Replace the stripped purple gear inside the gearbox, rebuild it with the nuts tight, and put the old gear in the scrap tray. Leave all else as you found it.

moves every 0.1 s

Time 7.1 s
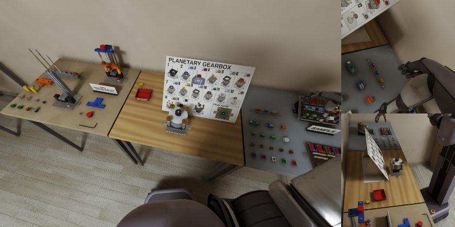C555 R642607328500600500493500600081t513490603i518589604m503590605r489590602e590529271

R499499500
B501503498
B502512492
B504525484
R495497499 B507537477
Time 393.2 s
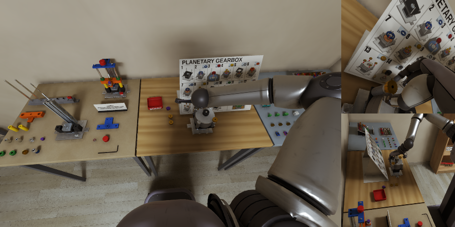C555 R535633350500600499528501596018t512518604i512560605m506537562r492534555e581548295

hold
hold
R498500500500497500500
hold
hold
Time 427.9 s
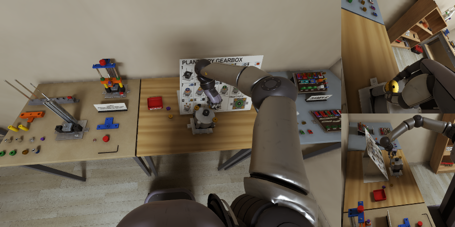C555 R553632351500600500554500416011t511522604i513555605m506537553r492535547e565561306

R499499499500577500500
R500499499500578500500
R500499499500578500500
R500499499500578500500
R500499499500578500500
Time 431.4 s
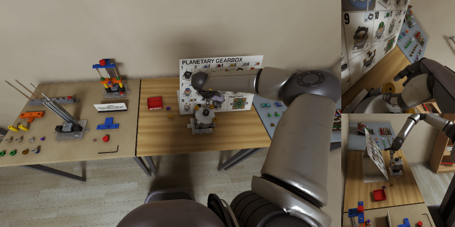C555 R554630351500600500598500522016t513519604i513560606m506536562r492534555e575550299

R497501498500424500500e544493466
R497503498500424500500
R498504498500424500500
R498505498501428499500
R498503498501448499500
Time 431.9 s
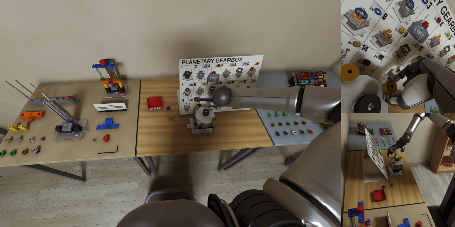C555 R553632351500600499528501596016t513519604i513560606m506536562r492534555e592549284

R498502499
R498500500501489500500
hold
hold
hold
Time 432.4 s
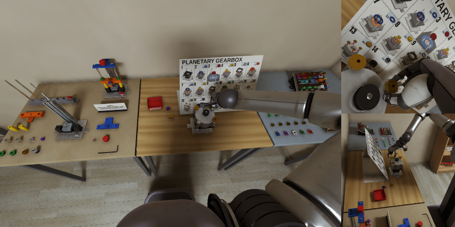C555 R553632351500600500512500599016t513519604i513560606m506536562r492534555e596550281

Rt500505500i500494500
hold
Ri500493499
Rt499500500i500497499
Rt500505499i501493498r500500499
Rt500509497i501489497m500500497r500500497
R499499499500513500500t501510497e496502506
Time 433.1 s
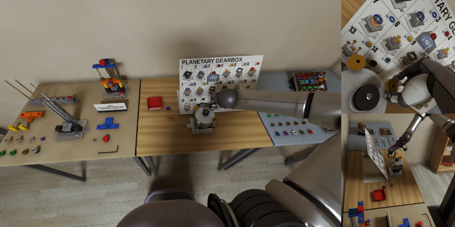C555 R553632351500600500512500599012t513522605i513556605m506536562r492534555e596550280

R499499499499537500500
R499499500499559500500i502489497m500500497r500500498
R499499500500572500500r500500498
R499499499501576499500m500500497r500500498e455503541
R499499499501578499500
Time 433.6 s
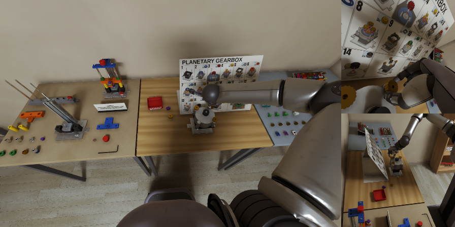C555 R554632351499600500578501563011t512521604i513554605m506536557r492534551e584549293

R499499499500578499500i501492498m500500497r500500498
R499500499500578499500
R498499499500578500500
R498499499500578500500t504511498m500501498r500501498
R499500499500578500500
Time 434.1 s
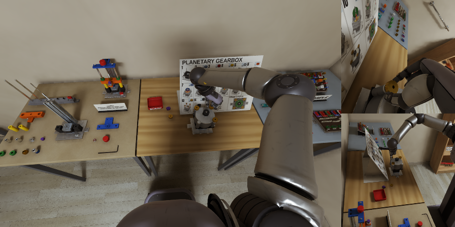C555 R553633351500600500590500457011t511521604i513554605m506537554r492534549e569557304

R499500499500578500500
R499500500500578500500
R500500500500578500500t503511498r500501499
R500500500500578500500
R501500500500578500500
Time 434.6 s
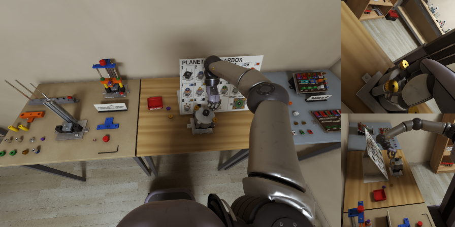C555 R553633351500600500501500400011t513522604i513555605m506537553r492536547e565567306

R501500500500578500500
R501499500500578500500
R501499499500579500500
R501499499501579501500
R501500499501579501500
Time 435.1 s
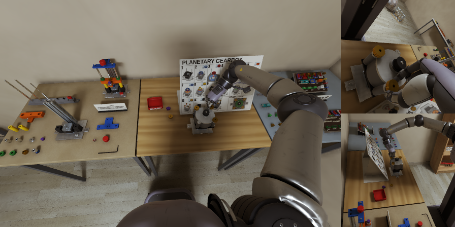C555 R553633351501600500411501455011t512523604i513556606m506537553r492536547e585566296

R500500499501579501500
R499499499501565502500
R499499499501541502500
hold
Rt503508498i501488497
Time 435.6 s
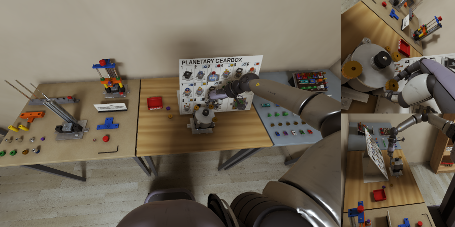C555 R553633351500600499406500533011t513524604i513556606m506537553r492536547e598562281

R499499499501502500500
hold
hold
R499500499500494500500t502507498i501492498
R499499499500485500500t500502499i500497499
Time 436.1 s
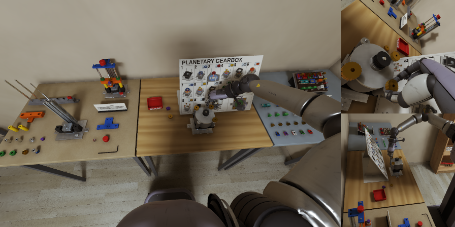C555 R553633351500600500406500533011t513523604i512556606m506537553r492536547e598562281

R500497499500465499500t500499500i500501500
R500495499500446499500t500498500i500502500
R499493499500432500500t499496500i500502500
R498493499500427501500t500496500i501502500
R498495498500425501500
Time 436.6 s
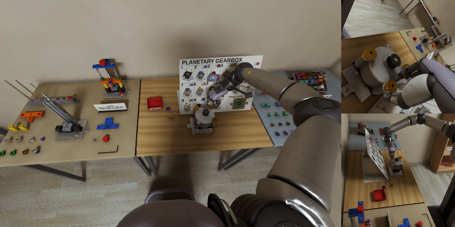C555 R553632351501600500404501472015t513521604i512560606m506537553r492536547e586565294

R498497498499424500500
R498497498499423500500m500499504r500499503
R498497499499423500500t499500500m500499506r500498505
R499498499499424499500m500499507r500498507
R500498499500424499500m499500505
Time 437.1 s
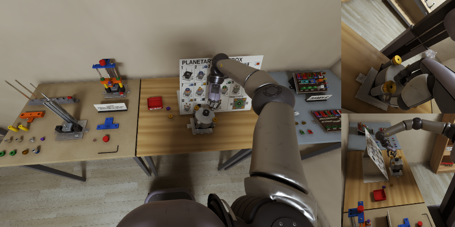C555 R553631351500600501481500402017t513519604i513561606m506536557r492534550e567566306

R500498499500424499500i500499499m499500504r500500504
R500498499500424500500
R499499499499424499500
R499499499499424499500
R499499499500424499500
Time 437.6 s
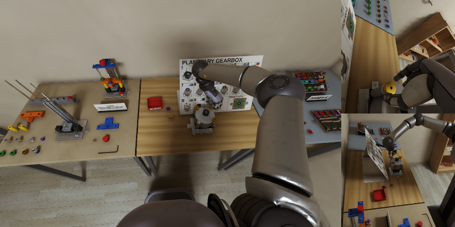C555 R553631351500600500585500447017t513519604i513560605m505536562r492534555e568557304

R499498499500424500500m500500501e531479480
R498499498500424500500
R498499498499424500500
R497501498500424500500
R497502499500424500500
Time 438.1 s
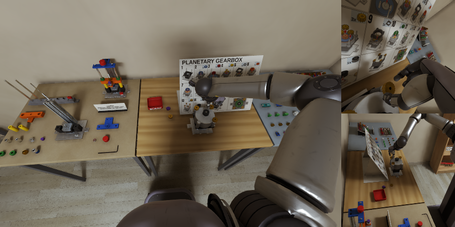C555 R554631351500600500591500542017t513519604i513560605m505536562r492534555e582550294

R497504498500424500500e546507458
R498505498500428499500
R498504498501448499500
R498502499501471500500
R498500500501489500500
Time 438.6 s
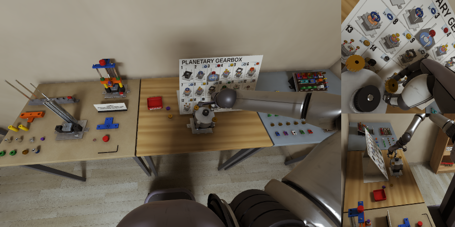C555 R553633351500600500515500599017t513519604i513560605m505536562r492534555e596552281

hold
hold
hold
Rt500504500i499497500
hold
Rt500504500
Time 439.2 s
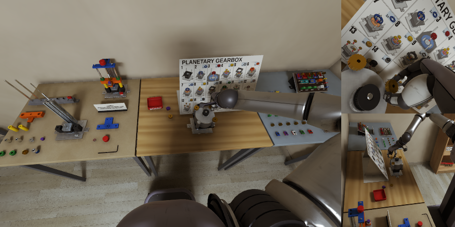C555 R553633351500600500513500599014t513521604i512559605m505536562r492534555e597552280

Rt500504500i500496500
Rt500499500
Ri500496500
Rt501503499i501497499
Rt501509498i501493498m500500498r500500498
Rt501511498i502492498m500500497
Ri501492498r500500497
R499499499500513500500m500500497
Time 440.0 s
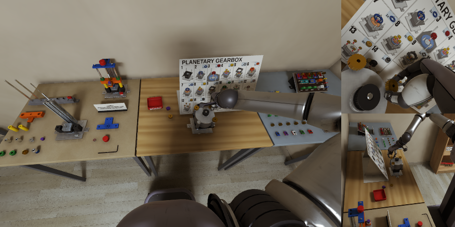C555 R553633351500600500513500599011t513523604i513556605m505536560r492534553e597552280

R499500500500537500500i501491498m500500497r500500498
R499500500500559500500r500500498
R499500500500572500500m500500497r500500498
R499500500500576499500e455503541
R500500500500577499500i501493498m500500497r500500498
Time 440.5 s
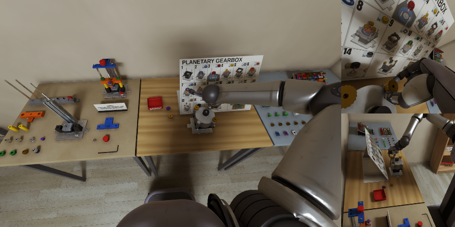C555 R553633351499600500578501563011t512522605i513555605m505536556r492534550e585550293

R500500499500578499500
R499500499500578499500
R499500499500578499500t504511497m500501499r500501498
R499500499500578500500
R499500499500578500500
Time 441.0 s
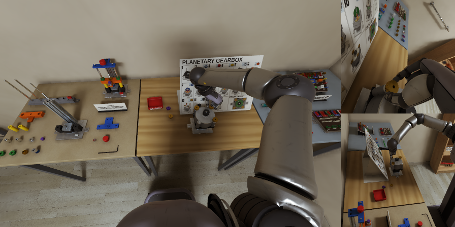C555 R554633351500600500591500458011t511522604i514555605m505537553r492535548e569558304

R499500499500578500500
R500500499500578500500t505510498m500501499r499501499
R500500499500579500500
R500500499500579500500
R501500500500579500500
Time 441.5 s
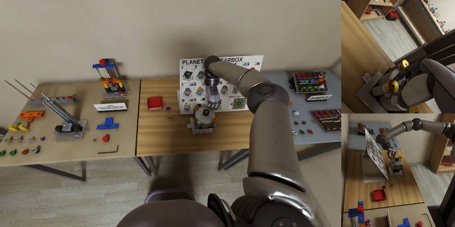C555 R553633351500600500512500401012t513522604i514555605m505538553r491536547e566567306

R501500500500578501500
R502500499500579501500
R501499499500579501500
R501499499500579500500
R501499499501579500500
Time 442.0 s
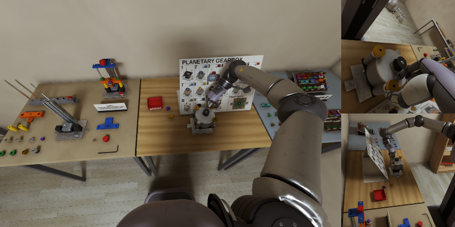C555 R553633351501600500416501445011t513523604i514556605m505538552r491536546e585566296

R501500499501579501500
R500499499501566502500
R499499499501542503500
hold
hold
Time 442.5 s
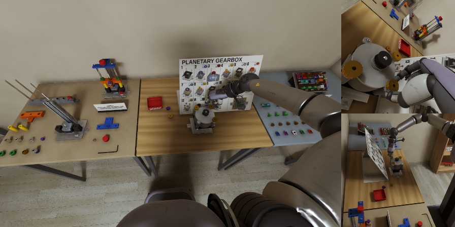C555 R553633351500600499406500533011t513524604i513557605m505538552r491536546e598563281

hold
hold
R499499499501494499500t502506499i500493499
R499499499501486499500t501502500i500498500
R500497499500466499500t500499500i500501500
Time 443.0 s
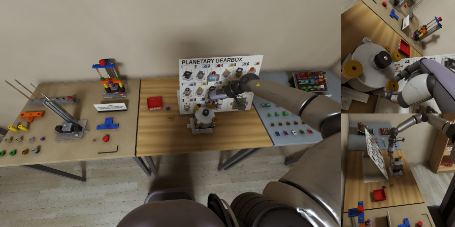C555 R553633351500600500404500529012t514523604i513557605m505538552r491536546e598563282

R500495499500446499500t500498500i501502500
R499494499500432500500i501502500
R498493499500426501500
R498495499499424501500t500499500
R498496499499424501500
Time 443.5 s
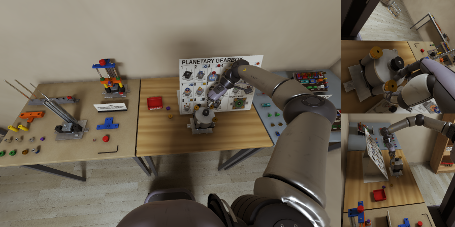C555 R553631351501600501418501443015t513521604i514560605m505538552r491536546e582566297

R498498499499424500500t500498500i500499500m500499503r500499503
R499498498499424499500i499500500m500500505r501498505
R499498498499424499500t499498500m500500505r501498506
R500497499500424499500m500500505r501499505
R500498499500423499500m500500504r500500504
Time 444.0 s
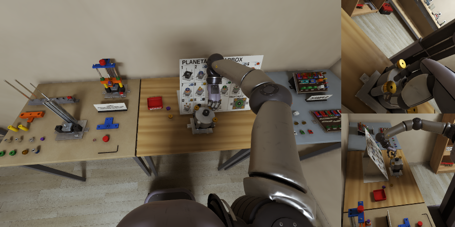C555 R553631351500600500513500401017t513519604i513560605m505538558r492534552e566565306

R500498500500423499500m500500502r500500503
R499499499499424500500m500500502
R499499499499424500500e520477488
R499499499500424500500
R499498499500424500500m500500501
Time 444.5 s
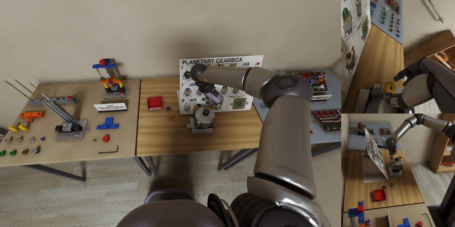C555 R554631351500600500595500467017t513519604i513560605m505537561r492534555e571556303

R498498499500424500500m500500501
R498499498500424499500
R498501498500424499500e544494466
R497503498500424500500m500500501
R497505498500424500500
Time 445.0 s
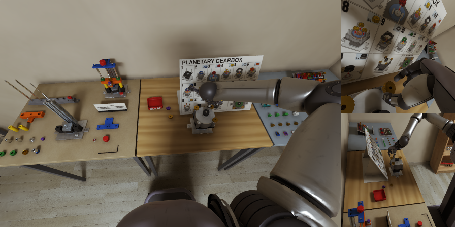C555 R554632351500600499572501569017t513519604i513560605m505537562r492534555e587551291

R498505498500428500500
R498503499501448499500
hold
R499500500501489500500
R499500500
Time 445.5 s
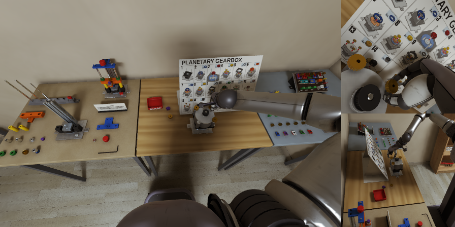C555 R553633351500600500513500599017t513519604i513560605m505537562r492534555e597553281

hold
hold
Rt500505500i500495500
hold
Ri500495500
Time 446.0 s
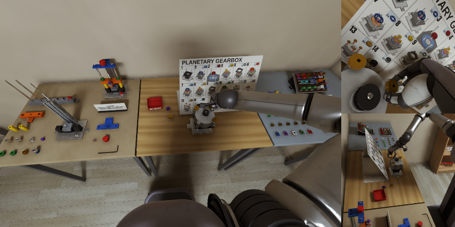C555 R553633351500600500512500599013t513521605i513557606m505537562r492534555e597553280

Rt500500499i500498500
Rt500504499i500495499
Rt501509498i501491497m500500497r500500498
R499500499500513500500t501510498i501490497
R499500499500537500500t501511498i502490497r500500497e484500520
R499499500500559500500m500500497
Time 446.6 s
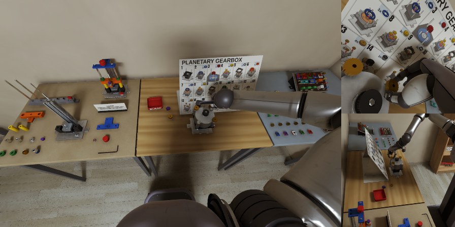C555 R553633351499600499535501594011t512523604i513555605m505537559r492534553e595553283

R499499500500572500500t501510498r500500498
R499499500500576499500i500491498m500500497r500500498
R499500499500578499500
R499500499500578499500t503511497m500500498r500500498
R499500499500578499500
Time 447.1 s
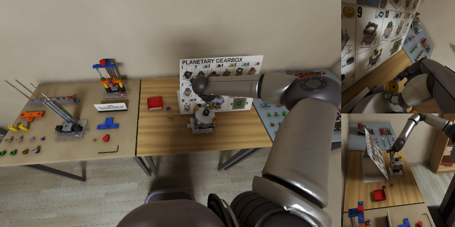C555 R554633351499600500599501512011t511522605i513554605m505537556r492534550e578553299

R499499499500578499500m500500498r500500498e466524523
R499499499500578499500
R499500499500578500500m500500498r500501498
R499500499500578500500
R500500499500578500500
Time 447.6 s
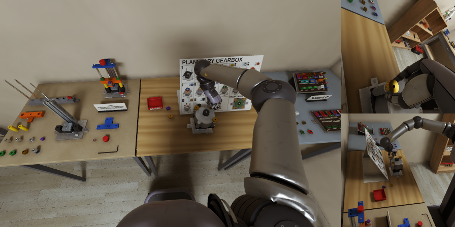C555 R553633351500600500554500416011t511522604i513555605m505537554r492535548e566563306

R500500499500578500500
R500500500500578500500m500501499r499501499
R500500500500578500500
R500499500500578500500
R501499500500578500500
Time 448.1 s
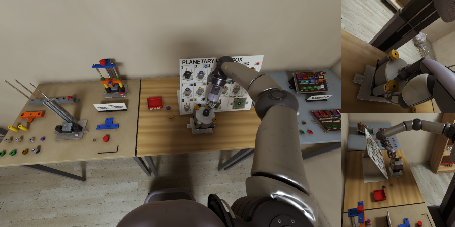C555 R553633351501600500448500415011t512523604i512555605m505538553r491536547e571569304

R501499500500578500500
R500499499500579501500
R500499499501579501500
R500499499501579501500
R499499499501565501500
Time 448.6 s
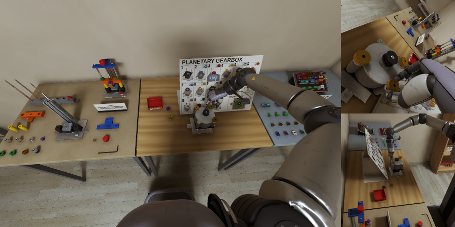C555 R553633351502600499400502499011t512524604i512557606m505538553r491536547e594566287

R499499499501541502500
hold
hold
hold
R499499499t503508498i502489497
R499499499501499500500t502506499i501491498
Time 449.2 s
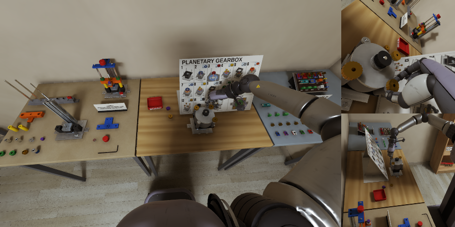C555 R553633351500600500406500535011t512524604i512556606m505538552r491536547e599564280

R499499499501494500500t500502500i500497500
R499499499500486499500t500499500i500501500
R500497499500466499500t500498500i500502500
R499495499500446499500t500497500i500503500
R499493500500432500500i500502500
